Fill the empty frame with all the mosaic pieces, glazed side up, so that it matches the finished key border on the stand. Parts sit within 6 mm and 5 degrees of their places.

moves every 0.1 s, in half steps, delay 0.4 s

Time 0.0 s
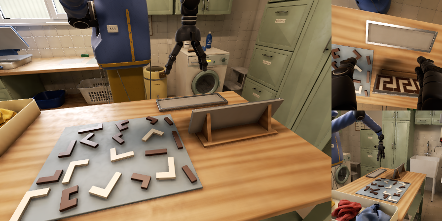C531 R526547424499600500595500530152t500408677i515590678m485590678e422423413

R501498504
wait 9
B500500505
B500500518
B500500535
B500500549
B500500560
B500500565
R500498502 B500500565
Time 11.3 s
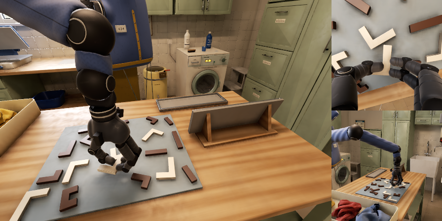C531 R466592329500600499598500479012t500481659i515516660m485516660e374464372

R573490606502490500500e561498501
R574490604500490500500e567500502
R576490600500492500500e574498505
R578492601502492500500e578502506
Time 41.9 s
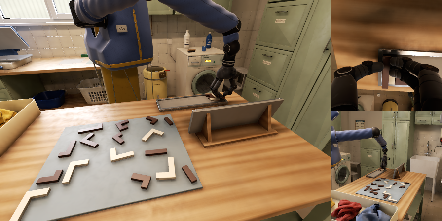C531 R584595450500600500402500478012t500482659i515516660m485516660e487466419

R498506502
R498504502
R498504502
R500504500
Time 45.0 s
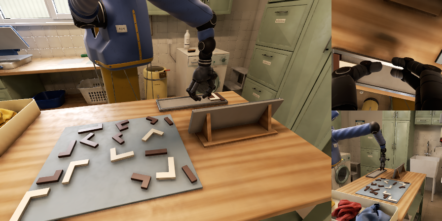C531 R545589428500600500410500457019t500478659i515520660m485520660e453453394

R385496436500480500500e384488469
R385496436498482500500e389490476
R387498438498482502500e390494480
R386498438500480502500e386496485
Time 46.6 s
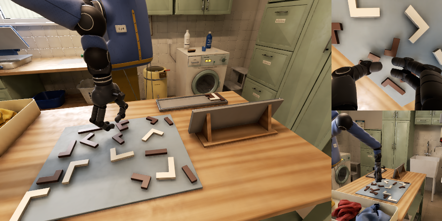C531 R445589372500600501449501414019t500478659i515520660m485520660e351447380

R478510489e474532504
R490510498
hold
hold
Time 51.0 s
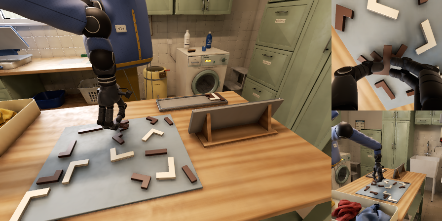C531 R454590377500600500476500403012t500482659i515516660m485516660e352461376

R613492568500488500500
R611494566500488500500
R613494568500488498500e619502514
R613496566500488498500e618500521
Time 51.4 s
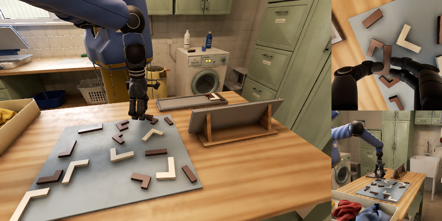C531 R478588391500600500485500401012t500482659i515516660m485516660e378458374

R613498568500486498500e619504526
R613498566500486498500e616506531
R611496566500488498500
R613498566500488500500
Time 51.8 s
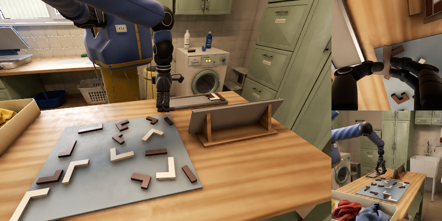C531 R503588405499600500494500400012t500482659i515516660m485516660e405457375

R613502566500488500500
R613502568500488498500
R613502568500488498500
R609504564500488498500
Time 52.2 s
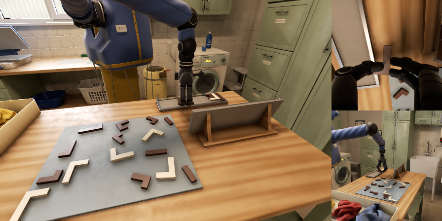C531 R527588418499600500504500400012t500482659i515516660m485516660e432457382

R596508558500486498500
R580510549500488498500
R560512535500490498500
R542514526
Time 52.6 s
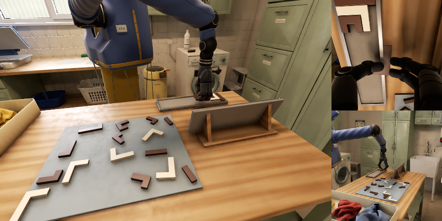C531 R552589432499600500513500401012t500482659i515516660m485516660e456460394

R522514515500498498500
R509512509
hold
hold
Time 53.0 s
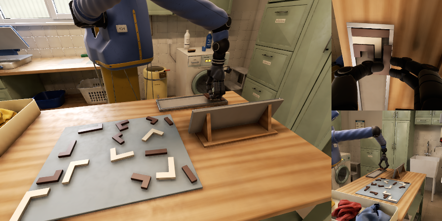C531 R568592441499600500522500402012t500482659i515516660m485516660e473463406

hold
R500498502
hold
R498500502
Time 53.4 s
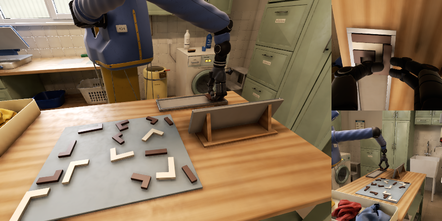C531 R570594443500600500522500402012t500482659i515516660m485516660e476465408

hold
hold
hold
R499504504
R499508504500500502500
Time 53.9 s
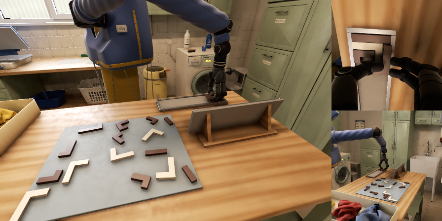C531 R570595443500600500522500402012t500482659i515516660m485516660e476465407

R499510504
R501508504
R501506504
R503502506
R503502506
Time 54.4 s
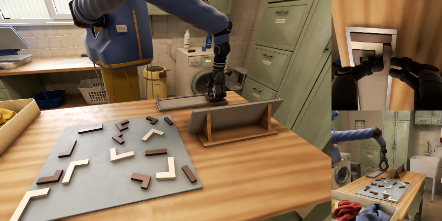C531 R570596443499600501522501402012t500482659i515516660m485516660e476466408

R501504504
hold
R500500502
hold
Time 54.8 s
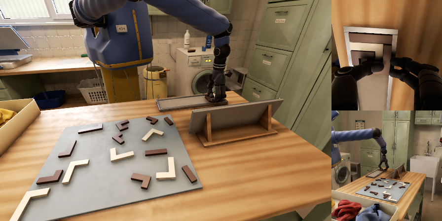C531 R570598443499600501522501402012t500482659i515516660m485516660e477467408

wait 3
Rt500503498i500498499m500498499
Rt500500501i500499500m500499500
Rt500498500i500502500m500502500
Rt500497500i500503500m500503500
Rt500496500i500504500m500504500
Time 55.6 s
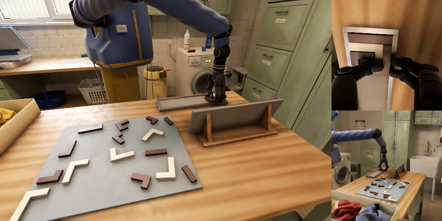C531 R570598443499600501522501402012t500482659i515516660m485516660e477468408

hold
Rt500499500
hold
hold
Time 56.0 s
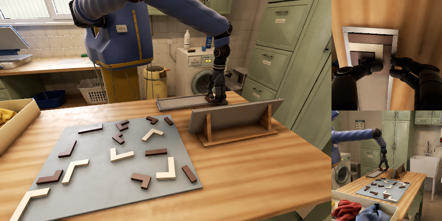C531 R570598443499600501522501402016t500480659i515518660m485518660e477468408

hold
R493484497
R484470488
R463466469500506500500
R440472450502514500500
R419476431502522500500
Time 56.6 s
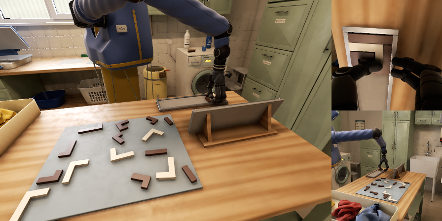C531 R570598443499600501522501402020t500478659i515520660m485520660e477468408

R405480419500526502500e406486437
R398484414500528502500e398486439
R400488416500528502500
R398490414498528502500
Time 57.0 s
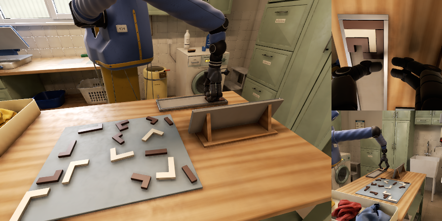C531 R560592435500600501515501401020t500478659i515520660m485520660e468464401

R398492414498528502500
R400492416500528502500
R400494416500528500500
R400494414500528500500
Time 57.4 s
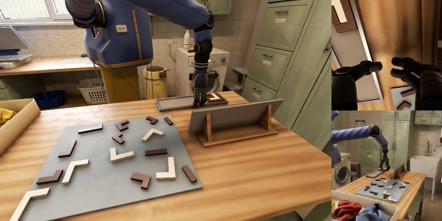C531 R539589416500600501495501400020t500478659i515520660m485520660e446461388

R398494416500528502500e395500475
R400494414498528502500
R400496416498528502500
R398496416500528502500
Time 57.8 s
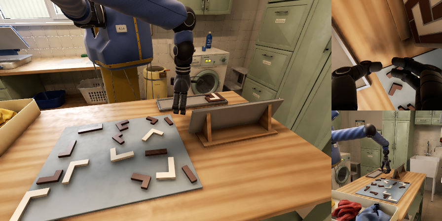C531 R517588397500600501474501404020t500478659i515520660m485520660e421461378

R398496416500528502500e400508493
R400498416498528500500e407506498
R400498416498528500500e411506501
R400496416498528502500e413512503
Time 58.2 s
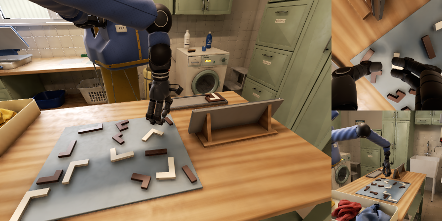C531 R495588378500600501454501411020t500478659i515520660m485520660e397461373

R398498414498528502500e416518505
R400498416498528500500e420514508
R400498416498528500500e427514509
R401498418498528500500e437516510
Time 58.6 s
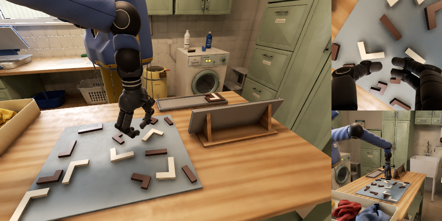C531 R473588360500600502436501423020t500478659i515520660m485520660e375462373

R398500416498528502500e441514511
R398500416498528502500e449518510
R400500416498528500500e451514511
R400504416498528500500
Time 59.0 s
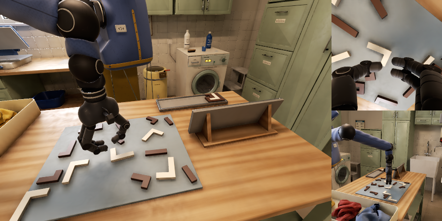C531 R451588341500600501422501438020t500478659i515520660m485520660e356465375

R403504418498528500500
R414506428498528502500
R428508440498526502500
R447510455498520502500
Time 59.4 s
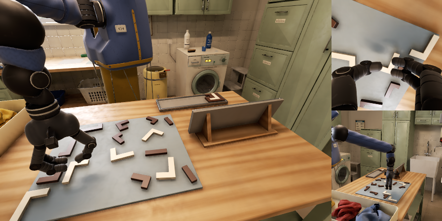C531 R429589322500600501410501456020t500478659i515520660m485520660e344467377

R461510471498514500500
R480510487
R491510495498502500500
R500504500
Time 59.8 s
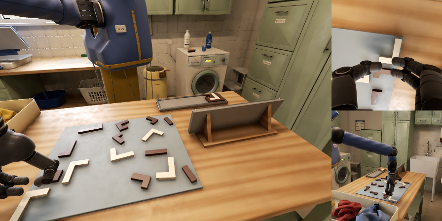C531 R412591306500600501403501475020t500478659i515520660m485520660e338471379

hold
R500496502498500500500
hold
R500498502e512496496
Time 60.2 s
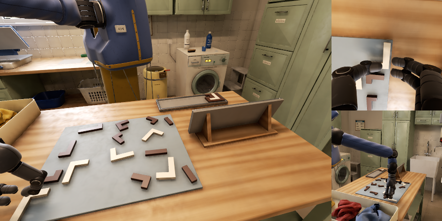C531 R407594303500600501402500479020t500478659i515520660m485520660e336473379

R502508502e517502493
R504520501
R502526502500502500500
R500520502
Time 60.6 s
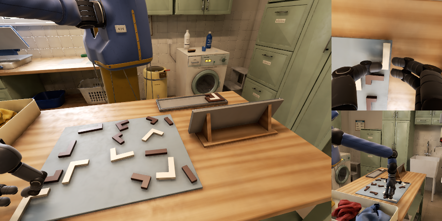C531 R407594303500600500402500479020t500478659i515520660m485520660e336473379

R499512504
R499504504
R500498502
Rt500505500i500495500m500496500
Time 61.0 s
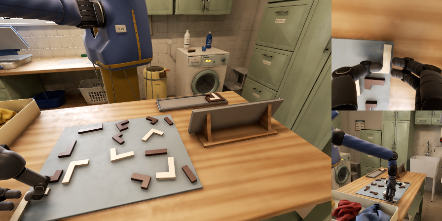C531 R408599302500600500402500480020t500478659i515520660m485520660e338474378

Rt500506500m500495500
Ri500495500m500495500
Rt500500499i500499499m500500499
Rt500501498i500498499m500498499
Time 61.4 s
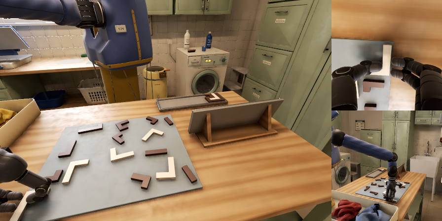C531 R408601302500600500402500480019t500478659i515520660m485520660e338475378

Rt500503497i500497498m500498498
Rt500503498
Rm500498499
hold
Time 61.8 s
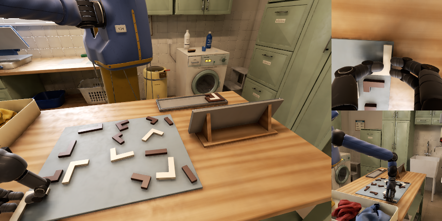C531 R408601302500600500402500480014t500481659i515517661m485518660e338475378

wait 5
R503490504
R505482505
R512472512t500503499
R522466525i500497499m500498500
R539466543t500504498m500497499
R557468558i500496499m500496499
R576472575t500505497
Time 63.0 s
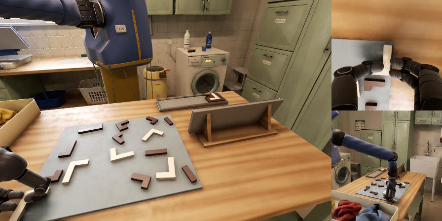C531 R408599302500600500402500480012t500482658i515516660m485517659e338474378

R588478588i500495498e529490492
R591482591500498500500e533488491
R593484593e543494487
R593486595e549496487
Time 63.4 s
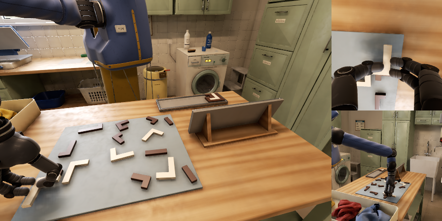C531 R416593310500600500402500480012t500482659i515516660m485517660e337472379

R593490595e554498486
R593492593e556500485
R593492593e565498486
R593492593e571498487
